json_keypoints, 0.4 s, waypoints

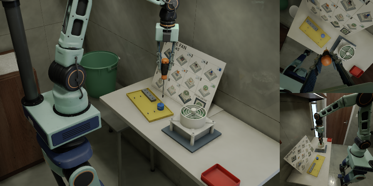R 464 -65 311, -2 0 -100, 74 -68 -2, 33. Base. Camera -381 -992 955, 51 67 -54, 80 -61 0
{"arm": {"points": [466.1, -64.9, 430.9, 444.3, -47.1, 311.3, 482.9, -82.6, 310.5]}, "base": [0.0, 0.0, 0.000]}

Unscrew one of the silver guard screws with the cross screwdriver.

{"arm": {"points": [445.6, -130.2, 443.2, 443.5, -120.3, 323.2, 444.0, -140.2, 323.2]}, "base": [-0.2, 0.1, 0.000]}
